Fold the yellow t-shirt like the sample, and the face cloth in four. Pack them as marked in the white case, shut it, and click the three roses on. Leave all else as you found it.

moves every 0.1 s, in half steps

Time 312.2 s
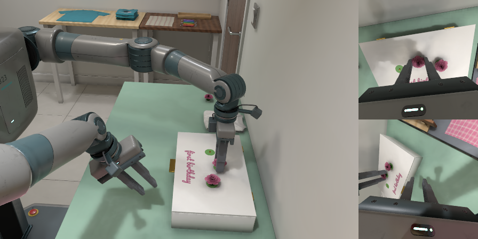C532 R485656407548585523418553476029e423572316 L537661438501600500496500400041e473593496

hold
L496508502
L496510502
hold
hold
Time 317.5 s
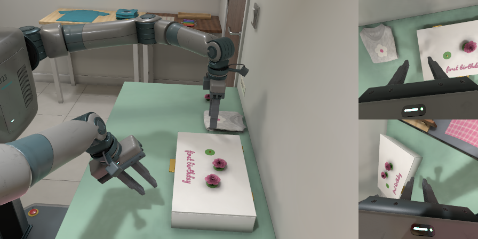C532 R485656407548585523418553476029e423572316 L535651490501600500496500400066e473586546

L497502623
L497502623
L497504623
L498504623e473504568
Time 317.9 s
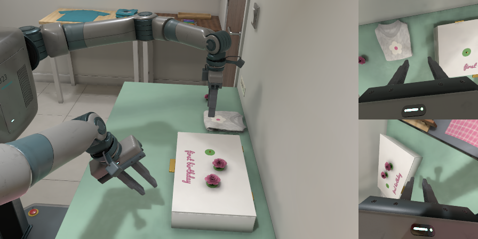C532 R485656407548585523418553476029e423572316 L535652509500600500496500400066e469588560

L498504623
L498502623500500500503
L498504623
L498506623
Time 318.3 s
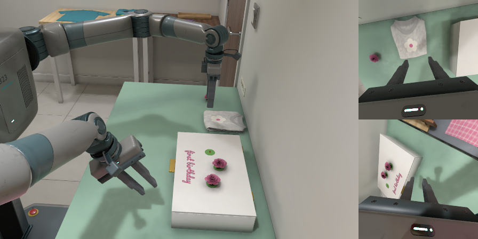C532 R485656407548585523418553476029e423572316 L536653528500600500496500400069e463588571

L500508622
L500510622e471508547
L502512621e473508542
L502516621e479504534
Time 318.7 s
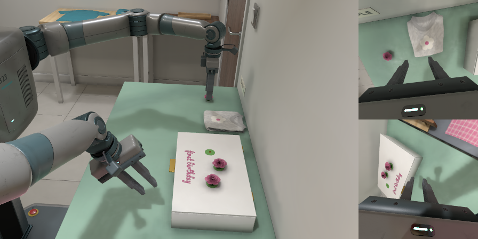C532 R485655407548585523418553476029e423571316 L537654547500600500496500400069e459590580

L504524620
L507530618502500499503
L509536613
L510540610
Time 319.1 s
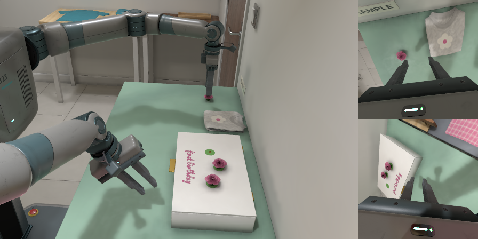C532 R485656407548585523418553476029e423572316 L538659565500600500496500400072e455592585

L511544603
L511544592
L509542575
L508536558
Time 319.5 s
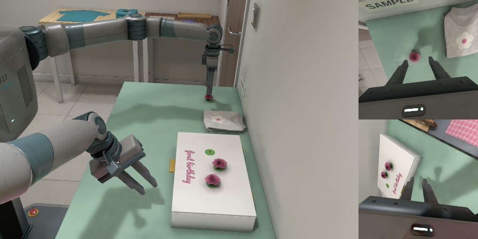C532 R485656407548585523418553476029e423572316 L540667579500600500496500400072e455596586

L506522535
L502512519
hold
hold
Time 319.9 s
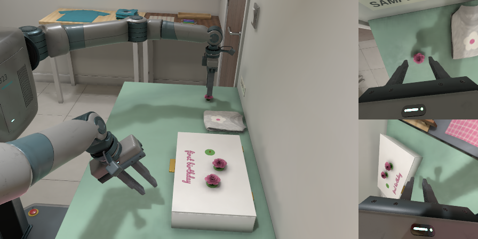C532 R485656407548585523418553476029e423572316 L541669582500600501496501400072e455598585

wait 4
L498496496
hold
hold
L498502496
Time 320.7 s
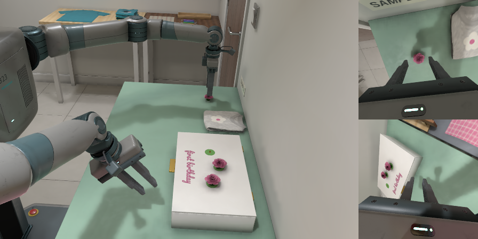C532 R485656407548585523418553476029e423572316 L541669582500600501496501400072e456598585

L497506495498498501497
L497514495498498501496
L497520495
L498526496498500501497
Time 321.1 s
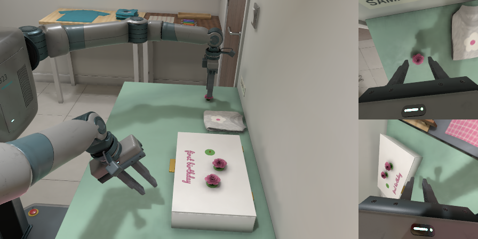C532 R485656407548585523418553476029e423572316 L541671581500600500496500400065e456599584

L497528499
L497528499500500500497
L497526499
L497522499502500499497e505508491
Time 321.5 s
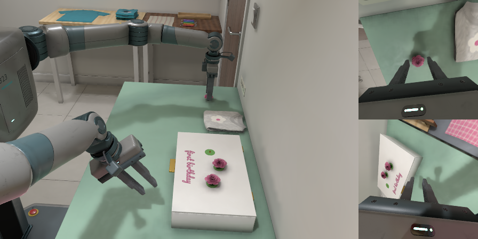C532 R485656407548585523418553476029e423572316 L541676581500600500496500400059e456602583

L497518499
L497510499500500500500
hold
hold
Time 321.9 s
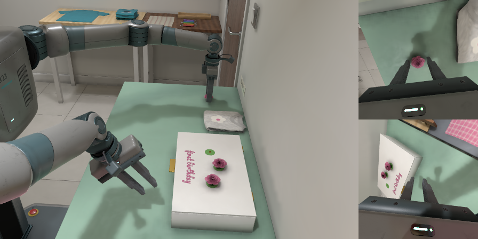C532 R485656407548585523418553476029e423571316 L541678581499600500496500400059e456602583

hold
L497498499500500500497
L497498499500500500496
hold
L497498499500500500497
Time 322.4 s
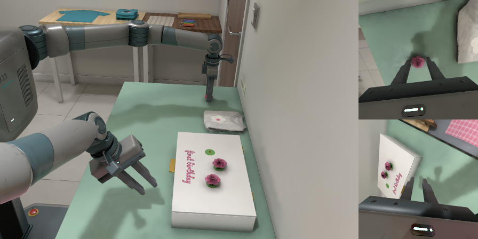C532 R485656407548585523418553476029e423571316 L541678581499600500496500400055e457602583

hold
L497496499499500498497
hold
L497496499500500500497
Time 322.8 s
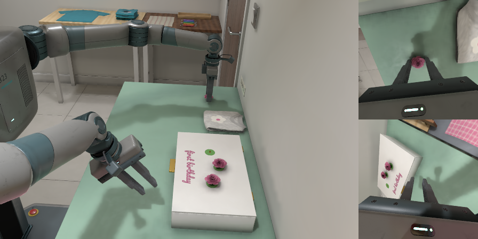C532 R485656407548585523418553476029e423571316 L541678581500600500496500400049e456602583

L497498499500500500500
L497498499500500500497
hold
hold
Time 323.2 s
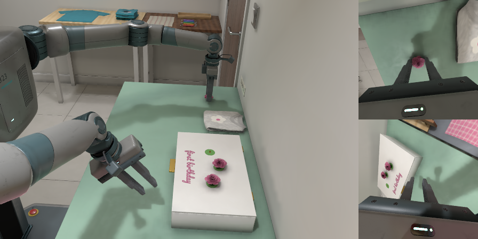C532 R485656407548585523418553476029e423571316 L541678581500600499496499400044e456602583

L497498499500500500497
hold
hold
L497498499500500500497
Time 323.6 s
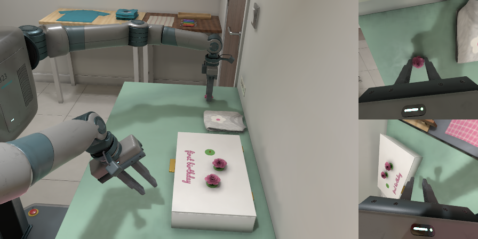C532 R485656407548585523418553476029e423571316 L541678581500600499496499400041e456602583

hold
hold
L497498499500500500497
L497496499
L496482497502500499500
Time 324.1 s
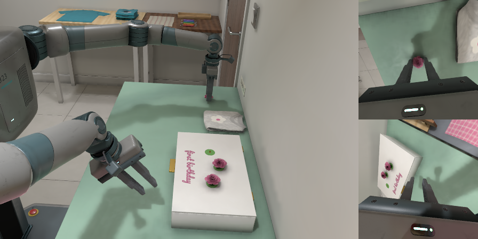C532 R485656407548585523418553476029e423571316 L541678581499600499496499400038e456602583

L496466495
L494442487502500499497
L492428477502500499496
L488422457502502499508
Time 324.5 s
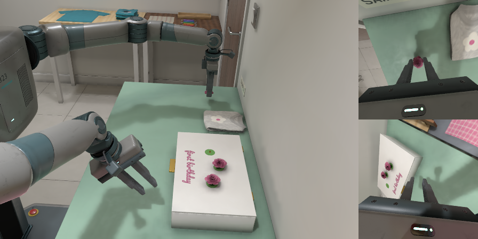C532 R485656407548585523418553476029e423571316 L541670579500600500496501400035e456599585

Re502500504 L488424437500502500508e500460500
L485434416
L486442405
L486452396
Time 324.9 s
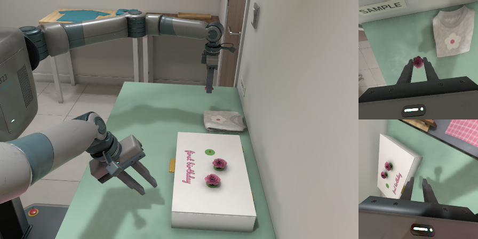C532 R485656407548585523418552476029e423571316 L539660567500600501496501400035e455593585

L486460391
L487466389
L487472389e520488468
L489480388e524488462
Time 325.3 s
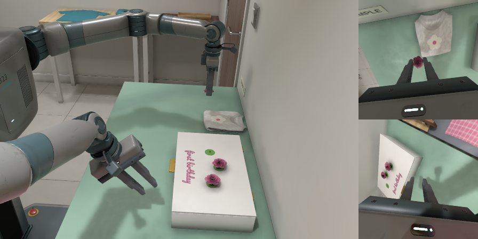C532 R485655407548585523418553476029e423571316 L537655550500600501496501400035e457591582

L490488385e528490456
L491494387e529498453
L492496384e531498448
L492496386
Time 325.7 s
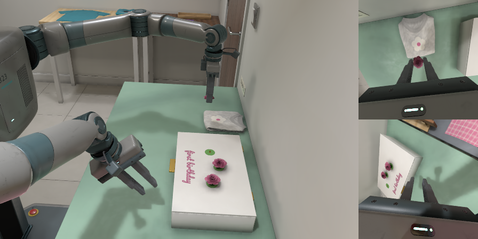C532 R485656407548585523418553476029e423571316 L536654532500600501496501400035e461589576

L492498386
L492498386
L492498386
L491500387e530496433
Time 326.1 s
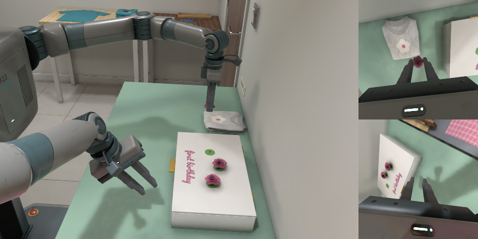C532 R485656407548585523418553476029e423571316 L535654514500600501496501400035e466589567

L492498386e528494429
L492498386
L492496386
L492498386
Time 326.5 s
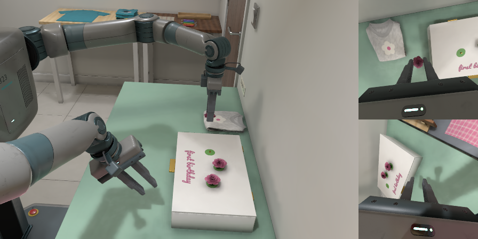C532 R485656407548585523418553476029e423571316 L534654497500600501496501400035e470588556

L492498386499500498500
L492500386
L493498388
L493498388e519502405
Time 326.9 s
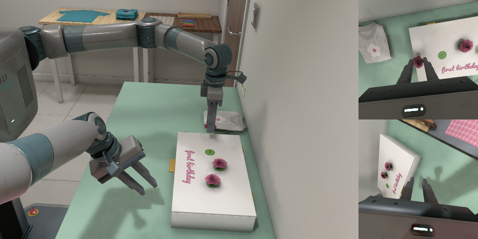C532 R485656407548585523418553476029e423571316 L533654479500600501496501400035e474589543

L493500388e515498402
L492506395
L493512406
L494520427
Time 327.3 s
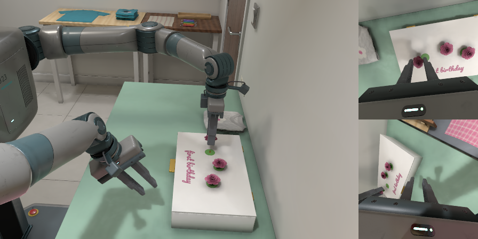C532 R485656406548585523418553476029e423571316 L532656463500600501496501400035e476589529

L497526446
L497522470
hold
L498504496499500498508
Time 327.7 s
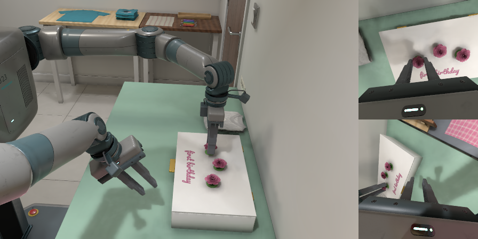C532 R485656407548585523418553476029e423571316 L532659457500600500496500400039e476591522

L498498501500500500508
L498498501500500500508
L498498501500500500508
L498498501500500500508
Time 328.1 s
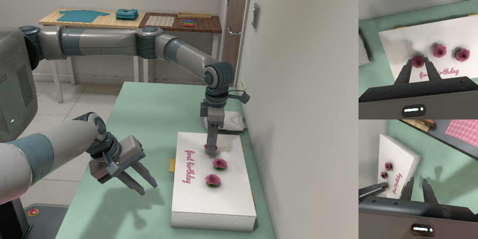C532 R485656407548585523418553476029e423571316 L532659457500600500496500400044e476591522

L496498502500500500508
L497498504500500500508
hold
L499498503500500500508
hold
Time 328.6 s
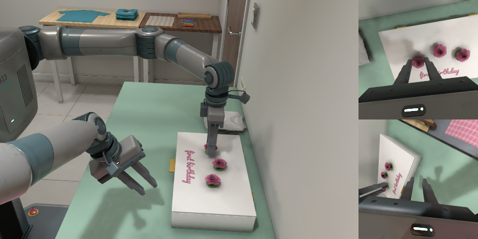C532 R485656407548585523418553476029e423571316 L532659457500600501496501400045e476591522

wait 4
L497498504
hold
L498498505
hold
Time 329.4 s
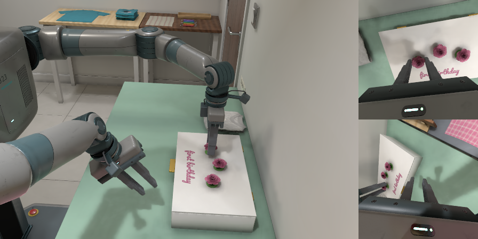C532 R485656407548585523418553476029e423571316 L532659457500600501496501400045e476591522

L497498504
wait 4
L496500502
hold
L496502502
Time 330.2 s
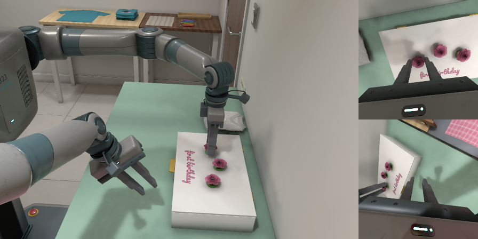C532 R485656407548585523418553476029e423571316 L532659457500600501496501400045e476591522

L497504504
L499504503
L499506503
hold
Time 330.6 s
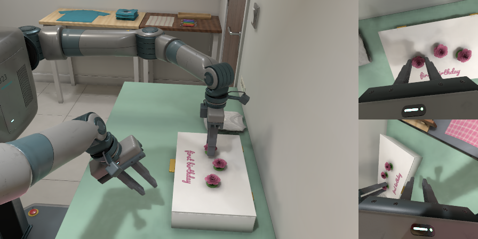C532 R485656407548585523418553476029e423571316 L532660457500600501496501400045e476592522

L496502502
L496502502
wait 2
L496504502
L496508502
L496510502
hold
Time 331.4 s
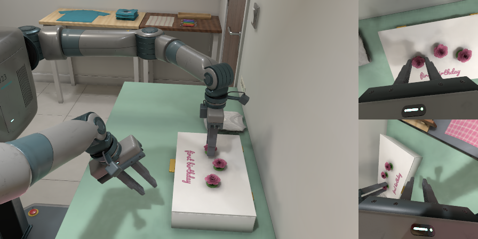C532 R484656407548585523418553476029e423571316 L532660457501600500496500400045e476592523

L496510502500500500508
L498512501
hold
hold
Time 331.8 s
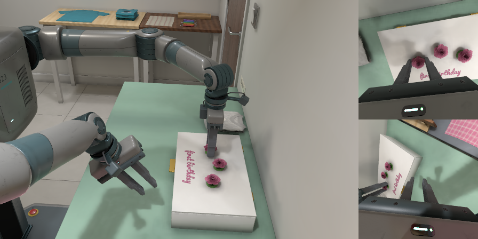C532 R484656407548585523418553476029e423571316 L532661457501600501495501400046e476593522

L497510504
hold
L497510504
hold
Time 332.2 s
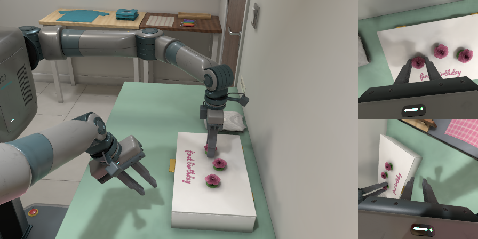C532 R484656407548585523418553476029e423571316 L532662457501600500495500400045e476593523

L496510502
hold
hold
hold
hold
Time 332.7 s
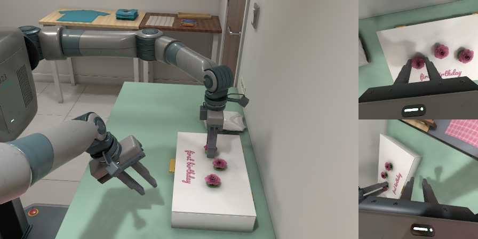C532 R485656407548585523418553476029e423571316 L532662457501600500496501400045e476593523

L496504502500500500507
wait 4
L497506504
hold
L497510504
hold
hold
hold
L496510502
L496512502
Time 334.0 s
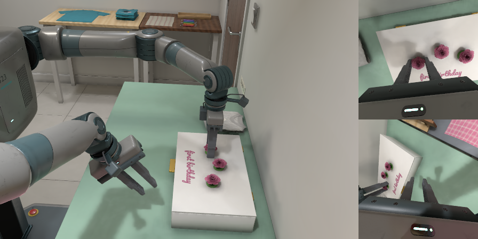C532 R484656407548585523418553476029e423571316 L532662457501600500495500400045e476594523

hold
hold
hold
hold
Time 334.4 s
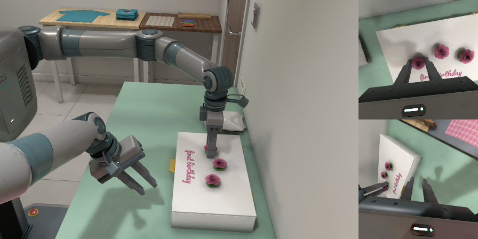C532 R484656407548585523418553476029e423571316 L532663457501600500495500400044e476594523

L497506504501498502516
L497504504
L496502502
L496500497500500500500
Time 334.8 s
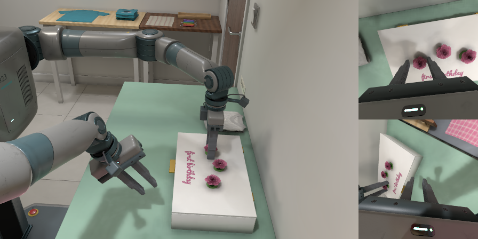C532 R485656407548585523418553476029e423571316 L532663458500600500496500400060e476594523

hold
hold
hold
L496498500
L496490500
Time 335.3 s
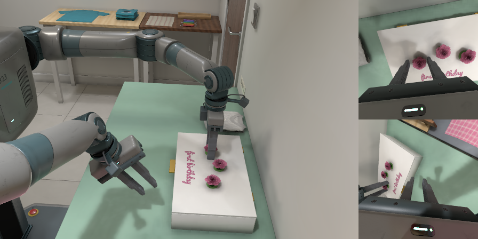C532 R485656407548585523418553476029e423571316 L532663458500600500496500400060e476594523

L496480502
L498468501
L499460503
L498460501
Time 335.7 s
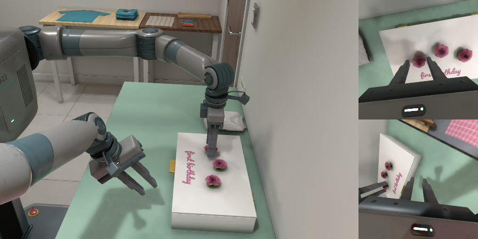C532 R485656406548585523418553476029e423571316 L532659457500600501496501400060e476592522

L496462502
L496468502
L497474504
L499484503
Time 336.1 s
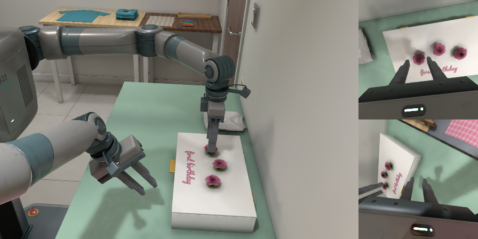C532 R485656407548585523418553476029e423571316 L531654457500600500496500400060e476589522

hold
hold
hold
L498498501500500500497
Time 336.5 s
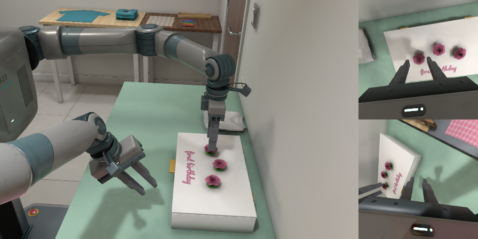C532 R485656407548585523418553476029e423571316 L532653457500600500496500400059e476589522

L497498499
L497498499500500500497
L497498499
L497498499500500500497
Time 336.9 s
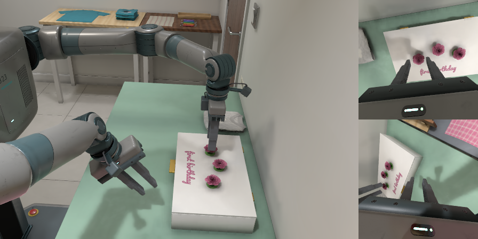C532 R485656407548585523418553476029e423571316 L532653457500600501496501400051e476589522

hold
L498500501500500500497
hold
L499500503500500500497
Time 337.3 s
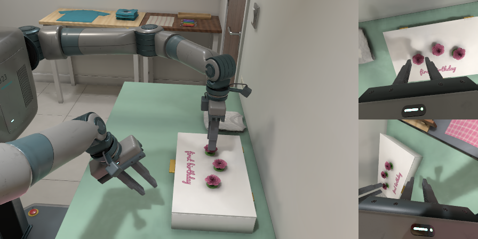C532 R485656407548585523418553476029e423571316 L532653457500600501496501400045e476589521

hold
L497498504499500498497
hold
L497498504499500498497
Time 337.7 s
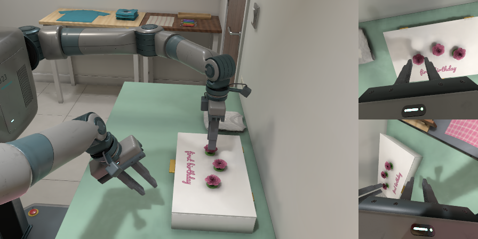C532 R485656407548585523418553476029e423571316 L532654457500600501496501400039e476589522

hold
L498498501500500500497
L498500501
L498504501500500500497
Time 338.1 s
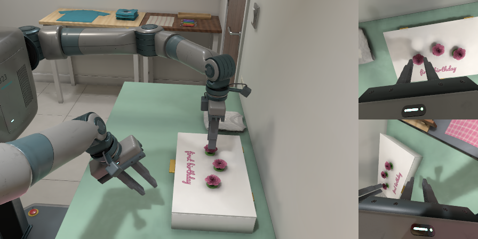C532 R485656407548585523418553476029e423571316 L532654457500600501496501400033e476589522

L496506502
L496508502500500500497
L496506502
L498506501500500500497
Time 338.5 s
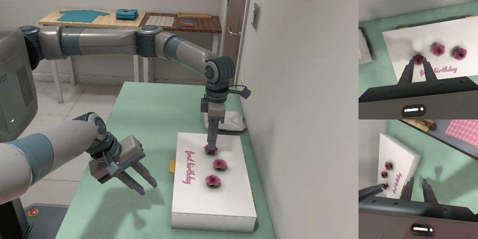C532 R485656407548585523418553476029e423571316 L532655457500600501496501400027e476590522

L498504501
L498504501500500500497
L497504504
L497504504500500500497
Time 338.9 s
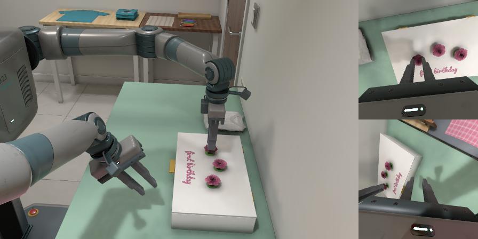C532 R485656407548585523418553476029e423571316 L532656457500600501496501400022e476590521

hold
L499498503500500500497
L497498504
L497498504500500500497
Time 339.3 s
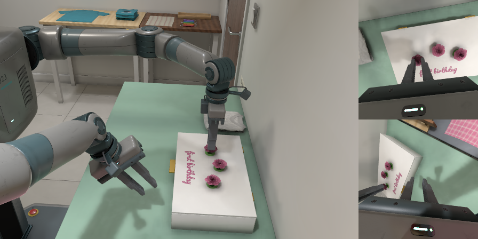C532 R485656406548585523418553476029e423571316 L532656456500600500496500400016e476590521

hold
L497500504500500500497
hold
L497500504500500500497
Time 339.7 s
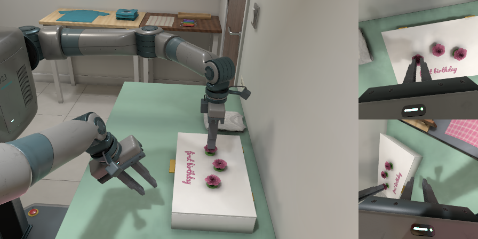C532 R485656407548585523418553476029e423571316 L532655457500600500496500400011e476590522

hold
L497502504500500500497
hold
L498500501500500500497
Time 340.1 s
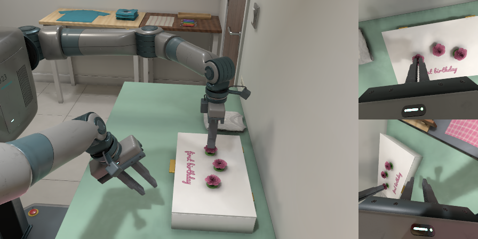C532 R485656407548585523418553476029e423571316 L532655457500600500496500400000e476590522

hold
hold
hold
hold
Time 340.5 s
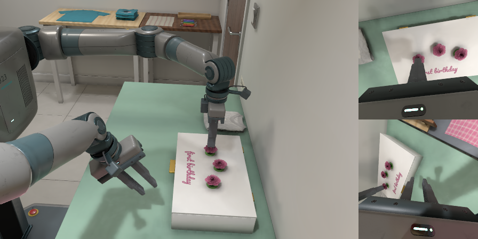C532 R485656407548585523418553476029e423571316 L532655457500600501496501400000e476590522

L499498503500500500514
L497496504
L498496505500500500496
hold
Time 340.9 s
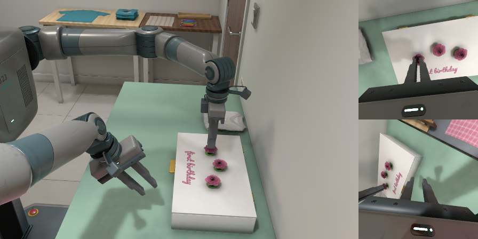C532 R485656406548585523418553476029e423571316 L532655457500600501496501400009e476590522

L497496504500500500497
hold
L498496501500500500497
hold
